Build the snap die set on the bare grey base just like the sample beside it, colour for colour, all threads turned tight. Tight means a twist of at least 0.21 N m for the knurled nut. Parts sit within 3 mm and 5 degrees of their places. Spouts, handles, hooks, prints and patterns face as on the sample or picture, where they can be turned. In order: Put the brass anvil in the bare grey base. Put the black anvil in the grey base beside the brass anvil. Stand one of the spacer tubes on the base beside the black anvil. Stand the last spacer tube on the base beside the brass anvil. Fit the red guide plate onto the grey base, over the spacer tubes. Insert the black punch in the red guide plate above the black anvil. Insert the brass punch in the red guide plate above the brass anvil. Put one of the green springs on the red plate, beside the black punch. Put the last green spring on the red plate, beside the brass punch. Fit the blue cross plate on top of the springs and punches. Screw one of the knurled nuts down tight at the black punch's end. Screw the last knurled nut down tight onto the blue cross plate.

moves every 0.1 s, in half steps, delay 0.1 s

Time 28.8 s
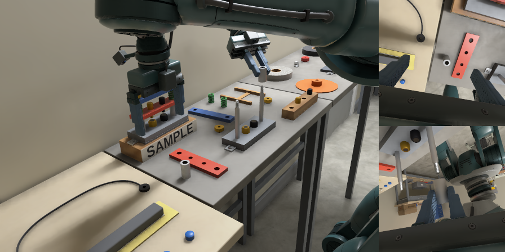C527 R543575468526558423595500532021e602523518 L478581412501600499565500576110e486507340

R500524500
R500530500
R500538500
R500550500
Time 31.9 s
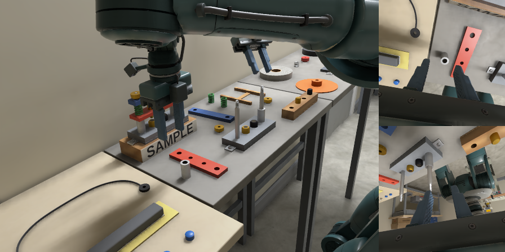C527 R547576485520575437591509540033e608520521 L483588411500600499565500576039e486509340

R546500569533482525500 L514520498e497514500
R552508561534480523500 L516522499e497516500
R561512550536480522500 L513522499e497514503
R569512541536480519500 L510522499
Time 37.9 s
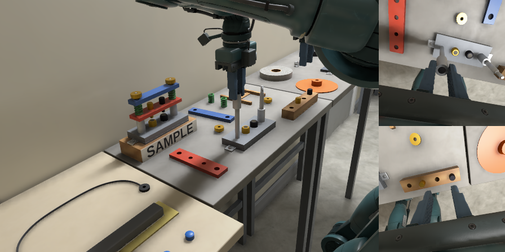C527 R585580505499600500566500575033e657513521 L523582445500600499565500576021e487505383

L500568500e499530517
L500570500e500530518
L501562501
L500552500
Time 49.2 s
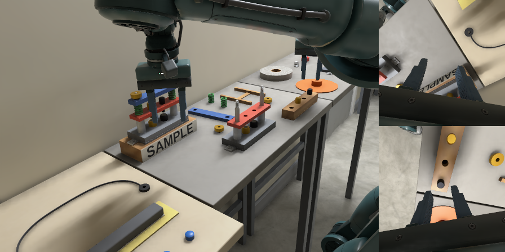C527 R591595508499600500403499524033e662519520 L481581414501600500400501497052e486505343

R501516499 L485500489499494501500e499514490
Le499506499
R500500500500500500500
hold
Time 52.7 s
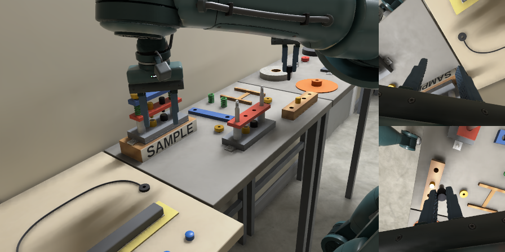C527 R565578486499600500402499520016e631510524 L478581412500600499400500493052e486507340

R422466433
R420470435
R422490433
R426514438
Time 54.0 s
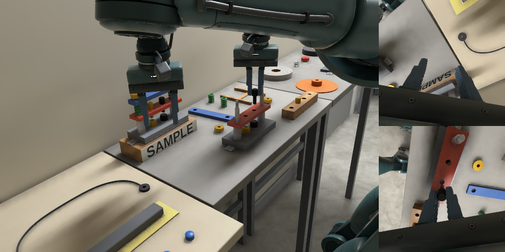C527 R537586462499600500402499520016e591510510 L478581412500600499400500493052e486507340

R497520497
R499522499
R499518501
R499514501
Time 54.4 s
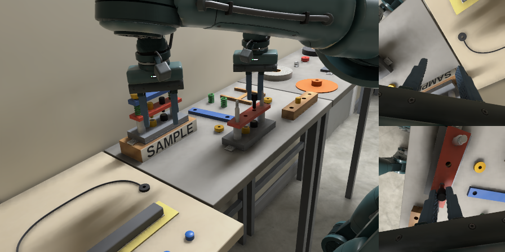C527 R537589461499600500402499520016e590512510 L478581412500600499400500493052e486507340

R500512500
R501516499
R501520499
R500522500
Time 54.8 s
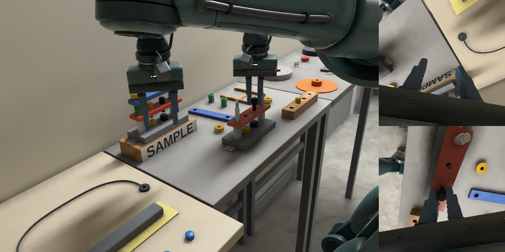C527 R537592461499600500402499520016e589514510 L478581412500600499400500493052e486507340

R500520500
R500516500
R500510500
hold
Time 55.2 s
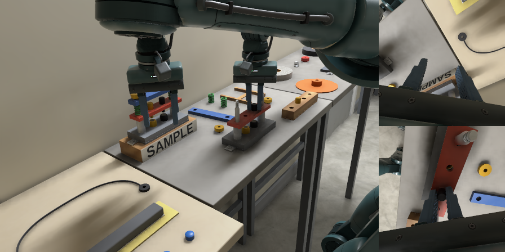C527 R537597461499600500402499520016e588516510 L478581412500600499400500493052e486507340

R500502500
hold
hold
R500502500500500500512
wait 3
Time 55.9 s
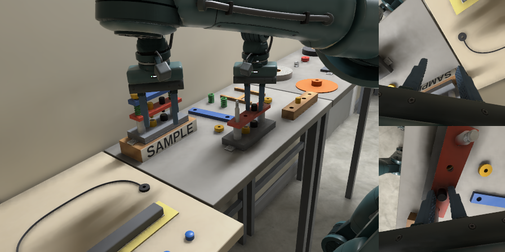C527 R537597461499600500402499520027e588517510 L478581412500600499400500493052e486507340

hold
hold
R500486500500500500505
R500466500
R503438503
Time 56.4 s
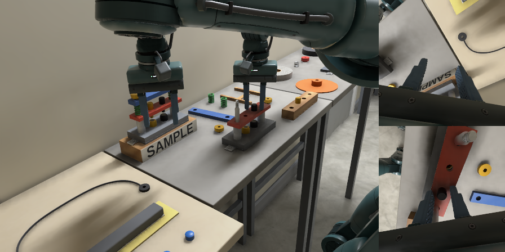C527 R537595461499600500402499520033e588516510 L478581412500600499400500493052e486507340

R511420509
R533422525
R556440541
R572474554e583480536
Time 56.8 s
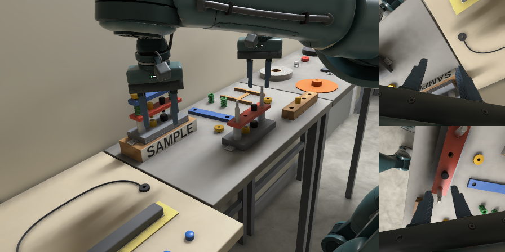C527 R541580465499600500402499520033e595508513 L478581412500600499400500493052e486507340

R577508560
R579530558
R579540558
R578544557
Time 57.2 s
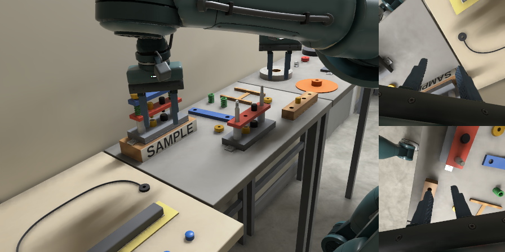C527 R556581476498600500402499520033e614508521 L478581412500600499400500493052e486507340

R576546555
R567550548e582524507
R554550540
R531542526
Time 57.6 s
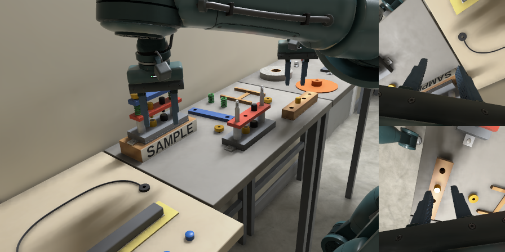C527 R573592489499600500402499520033e634514525 L478581412500600499400500493052e487507340

R512532511
R503518503
hold
hold
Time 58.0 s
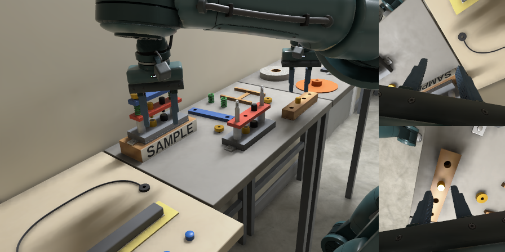C527 R576598492499600500402499520033e639517525 L478581412500600499400500493052e487508340

hold
R500514500
R501530501
R503538500
R500536500
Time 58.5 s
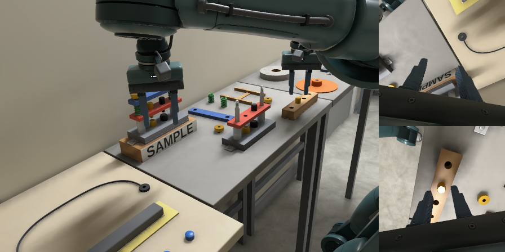C527 R576601492499600500402499520033e638519525 L478581412500600499400500493052e487508340

R500526500
R500516500
R500508500
hold
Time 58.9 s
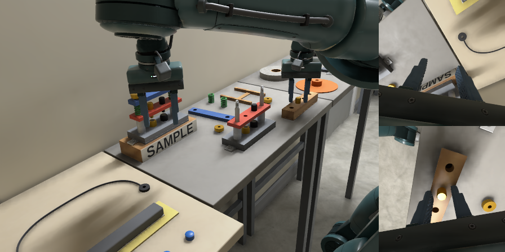C527 R576607492499600500402499520033e637522525 L478581412500600499400500493052e487508340

hold
hold
R500500500500500500467
hold
hold
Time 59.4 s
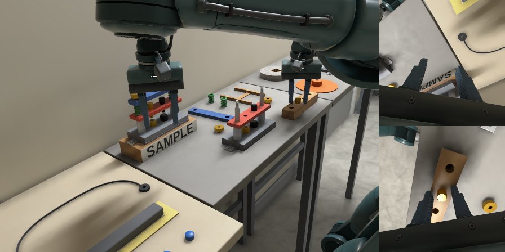C527 R577607492499600500402499520028e637522525 L478581412500600499400500493052e487508340

hold
hold
hold
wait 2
R500484500
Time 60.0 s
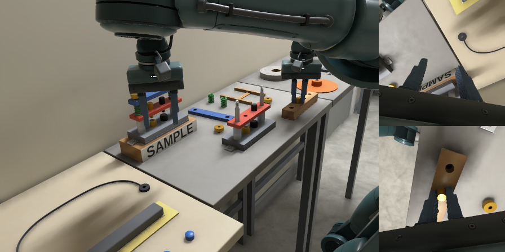C527 R577607492499600500402499520016e637522525 L478581412500600499400500493052e487508340

R500466500
R497438494e509468498
R492418485e499456496
R475422460
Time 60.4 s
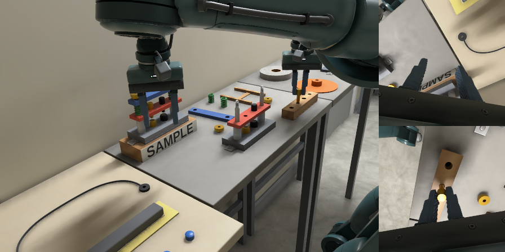C527 R576598491499600500402499520016e638518525 L478581412500600499400500493052e487507340

R461440435
R448458421
R439468420
R432472424e390478472
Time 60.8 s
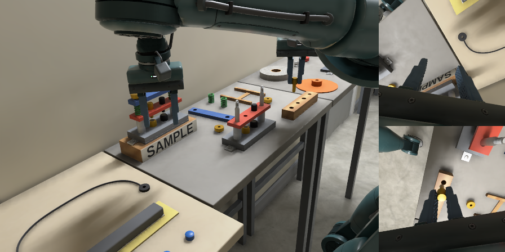C527 R567585477499600501402499520016e626511524 L478581412500600499400500493052e486507340

R425472431e396476464
R417470437
R413472444
R408478454
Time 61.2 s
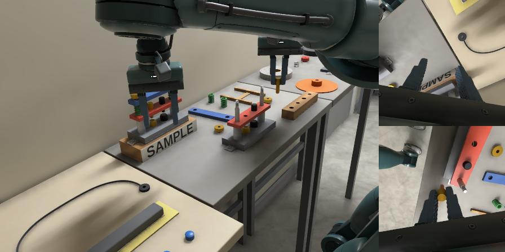C527 R550579462499600500402499520016e603506516 L478581412500600499400500493052e487507340

R406490461
R420516470
R437542481
R466546492
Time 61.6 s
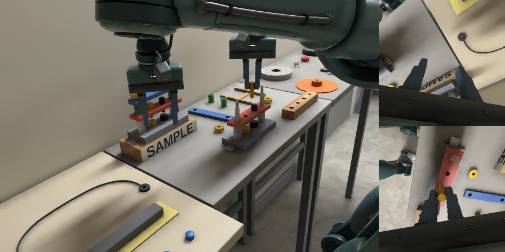C527 R532580454500600500402500520016e586508506 L478581412500600499400500493052e486507340

R489536499
R499518501 L500500500
R501506501
hold
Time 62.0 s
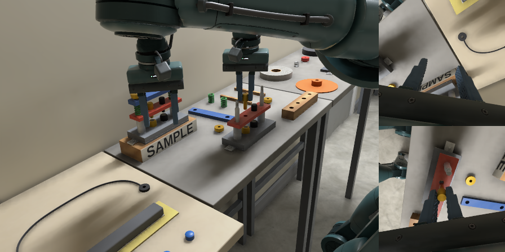C527 R529586453499600500402499520016e582512504 L478581412500600499400500493052e486507340

hold
R500510500
R501522499
R501522499
R500516500
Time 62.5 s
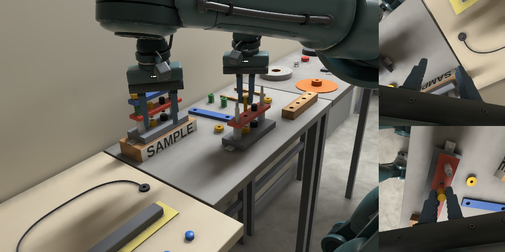C527 R529588453499600500402499520016e582514504 L478581412500600499400500493052e486507340

R500514500
R500514500
R500516500
R500520500e496502496
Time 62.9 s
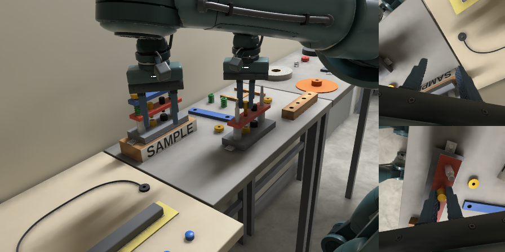C527 R529592453499600500402499520016e581515504 L478581412500600499400500493052e486507340

R500522500e496502496
R500520500e496510498 Le500494500
R500514500
R500510500
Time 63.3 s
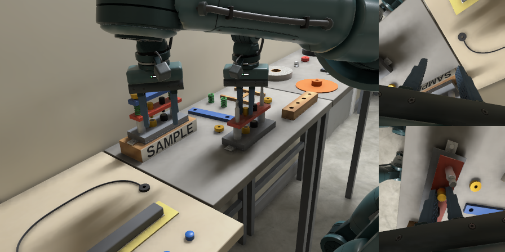C527 R529596453499600500402499520016e580517503 L478581412500600499400500493052e487507340

R500506500
hold
hold
R500502500500500500512
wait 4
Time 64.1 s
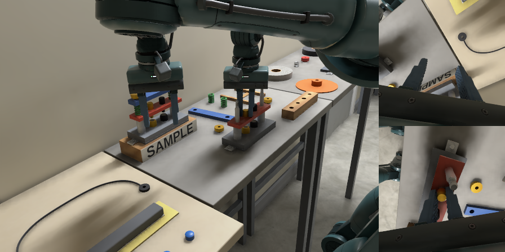C527 R529597453499600500402499520016e580518503 L478581412500600499400500493052e486507340

hold
hold
hold
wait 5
R500486500500500500510
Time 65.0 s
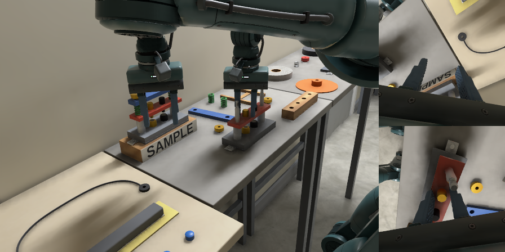C527 R529598453499600500402499520028e580518503 L478581412500600499400500493052e486507340

R498470504
R496454522
R492450545
R488472570
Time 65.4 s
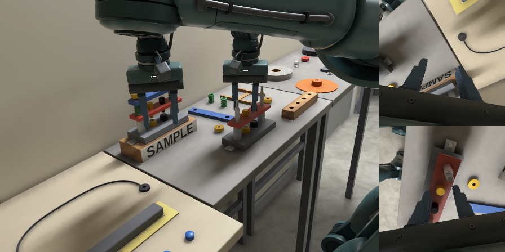C527 R529592455499600500402499520038e582515504 L478581412500600499400500493052e487507340

R485500591
R484516600
R484518600
R483518598
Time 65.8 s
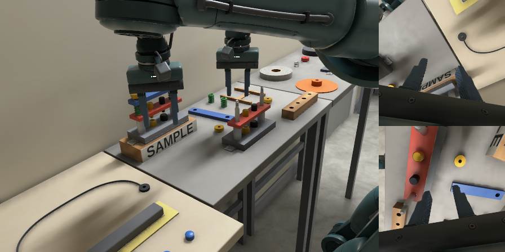C527 R526589473499600500402499520038e589515510 L478581412500600499400500493052e487507340

R483520598
R484520600500500500500
R483520598
R485526588
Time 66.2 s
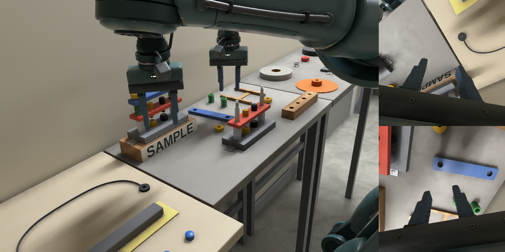C527 R522594495499600500402499520038e593519513 L478581412500600499400500493052e486507340

R487532573
R492532545
R496528517
R499518501
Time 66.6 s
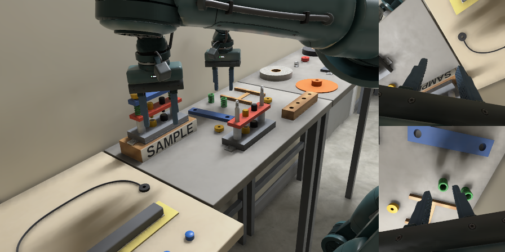C527 R519600510499600500402499520038e592525513 L478581412500600499400500493052e487507340

R500506500
R500500500500500500500
hold
R500502500
R500516503
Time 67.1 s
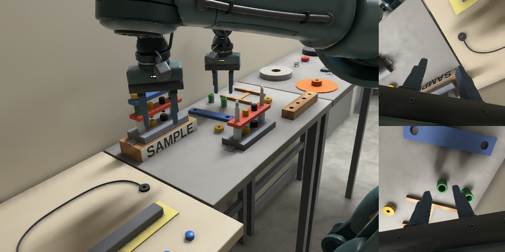C527 R519602511499600500402499520038e592526513 L478581412500600499400500493052e486507340

R501530504
R501538501
R501538501
R500528500
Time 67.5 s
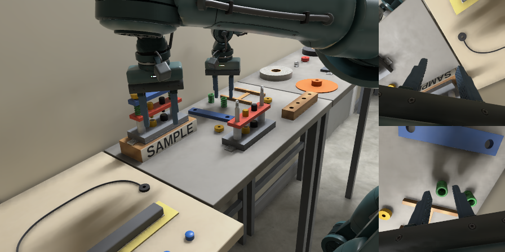C527 R520607511499600500402499520038e591529512 L478581412500600499400500493052e486507340

R500518500
hold
R500502500
hold
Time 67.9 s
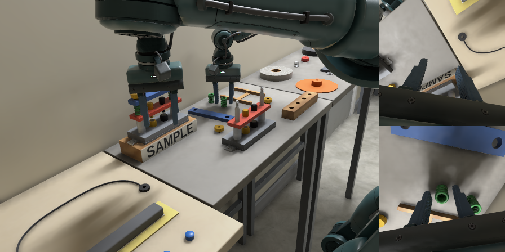C527 R520612511499600500402499520038e591532511 L478581412500600499400500493052e486507340

hold
R500500500500500500462
hold
hold
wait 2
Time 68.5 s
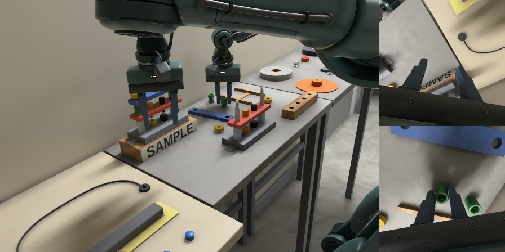C527 R520612511499600500402499520022e591532511 L478581412500600499400500493052e486507340

hold
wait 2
R499486499
R502470496
R511448482e513460512
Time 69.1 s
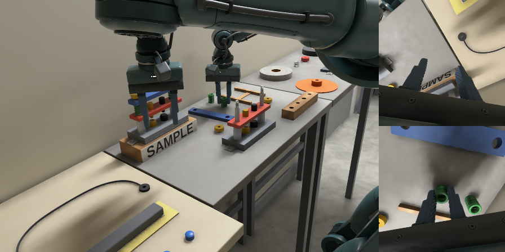C527 R519611511499600500402499520021e591531512 L478581412500600499400500493052e486507340

R520434466
R528432448
R536440435
R538442431
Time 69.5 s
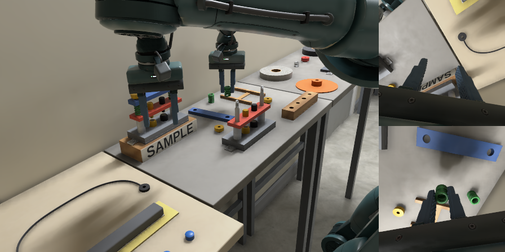C527 R523598504499600500402499520021e595522515 L478581412500600499400500493052e486507340

R538442431
R539444430
R539444430
R538444431e511458498
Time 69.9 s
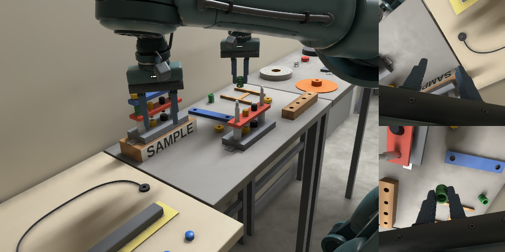C527 R532586489499600500402499520021e600514517 L478581412500600499400500493052e486507340

R538446431
R536456433
R532468439
R521492460500500500500
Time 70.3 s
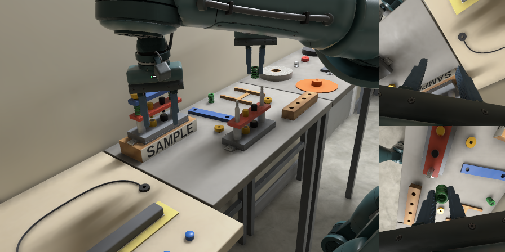C527 R540575474499600500402499520021e602506516 L478581412500600499400500493052e486507340

R509514484
hold
R500506500
hold
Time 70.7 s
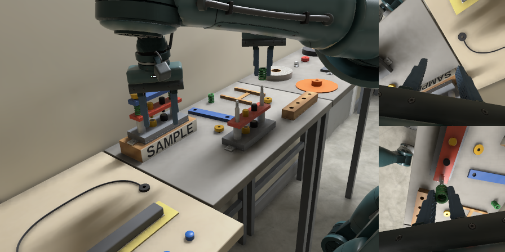C527 R543575469499600500402499520021e601505515 L478581412500600499400500493052e487507340

hold
R500512500
R500524500
R500528500
R499526499
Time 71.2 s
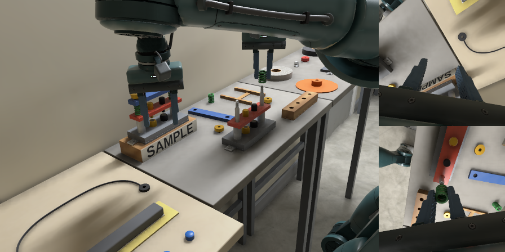C527 R543578469499600500402499520021e600506515 L478581412500600499400500493052e487507340

R499532499
R500540500
R501550501
R500552500e492520500
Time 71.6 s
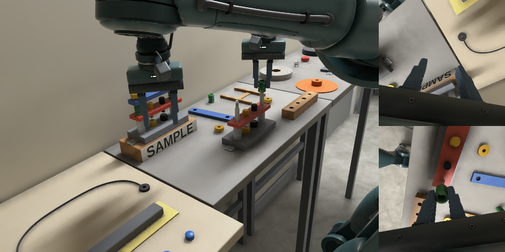C527 R543585469499600500402499520021e599510515 L478581412500600499400500493052e487507340

R501544499
R500528500
R500514500
hold
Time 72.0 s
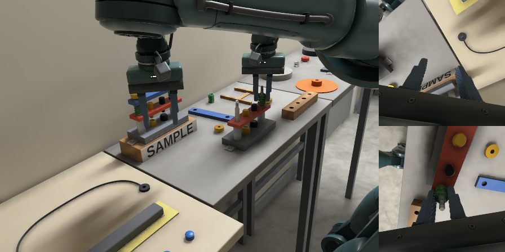C527 R543594469499600500402499520021e597514515 L478581412500600499400500493052e487507340

hold
R500502500500500500512
hold
hold
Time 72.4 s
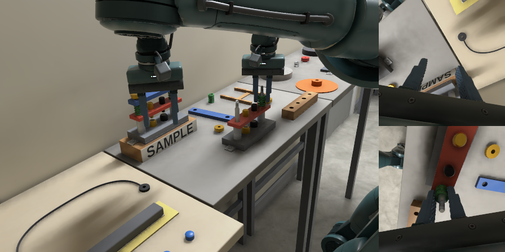C527 R543595469499600500402499520026e597515515 L478581412500600499400500493052e487507340

hold
hold
hold
R500484500500500500505
R500466500
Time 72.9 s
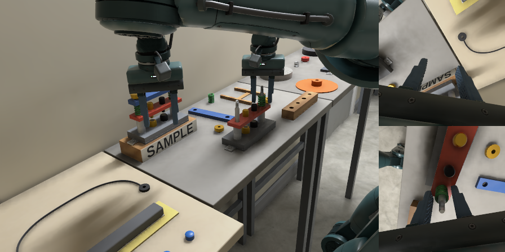C527 R543595469499600500402499520033e597515515 L478581412500600499400500493052e487507340

R497440505500498500500
R491422514500496500500
R474430540503488500500
R458456564506480500500
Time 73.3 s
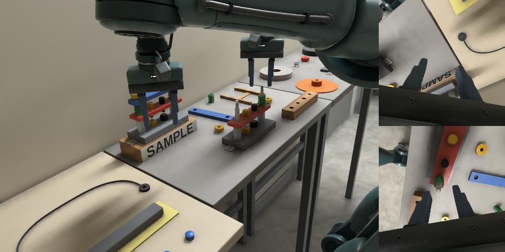C527 R542581471499600500402499518038e600509516 L478581412500600499400500493052e487507340

R449492581506478500500
R447520585506476500500
R447536585507476502500e483522496
R446540583507476502500e476520492
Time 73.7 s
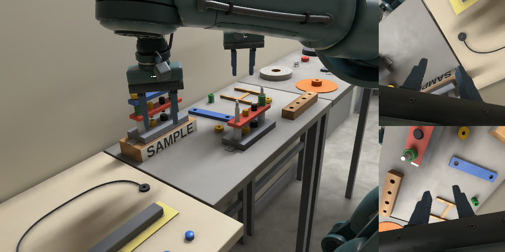C527 R531580488498600504400498501038e600510516 L478581412500600499400500493052e487507340

R446540583507476502500e472528490
R447542582508476500500
R446544583508476500500
R447544582507476499500
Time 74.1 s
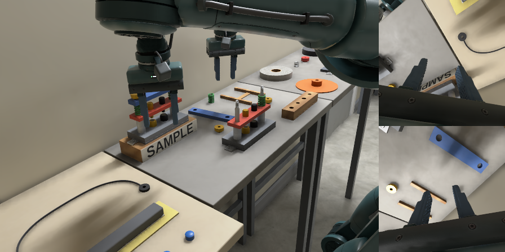C527 R519589506497600509401498483038e594516514 L478581412500600499400500493052e487507340

R453546574506480500500
R461550559506484500500
R475544535504490502500
R488534513504494502500
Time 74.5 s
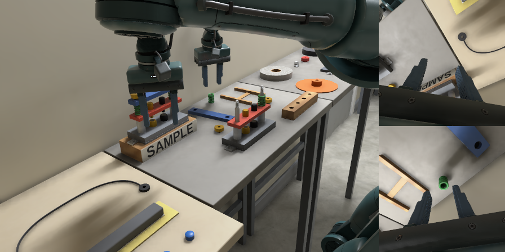C527 R510598521496599512405500470038e586525508 L478581412500600499400500493052e487507340

R496518504
hold
hold
hold
R500516503
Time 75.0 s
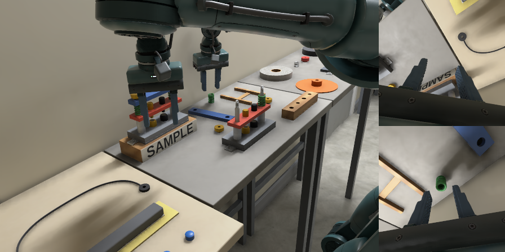C527 R509602522495599513405500468038e584528507 L478581412500600499400500493052e487507340

R500532506
R498542504
R498538504
R500528500
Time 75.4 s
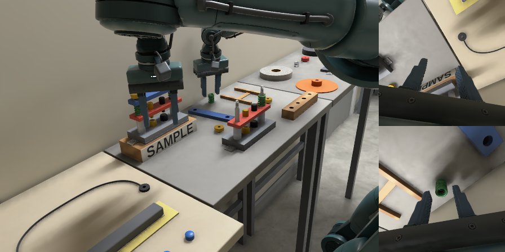C527 R509608523495599513405500468038e583531505 L478581412500600499400500493052e487507340

R500516500
R500508500
hold
hold
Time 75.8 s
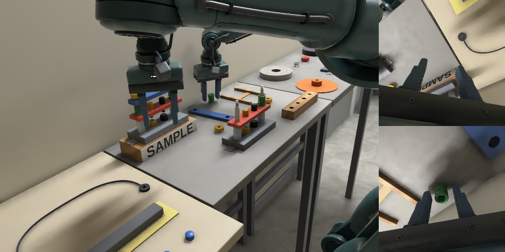C527 R509612523495599514405500468038e582534504 L478581412500600499400500493052e487507340

hold
R500500500500500500462
hold
hold
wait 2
